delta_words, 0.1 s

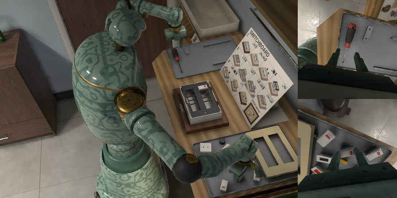R 245 1207 633, 0 100 0, -69 0 -73, 44. L 31 1132 1411, 0 100 0, 98 0 19, 44. Base. Camera 1242, -8 74 67, 99 11 0

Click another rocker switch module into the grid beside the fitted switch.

R up 2 tipaway 0 close 10 L right 0 B500500500
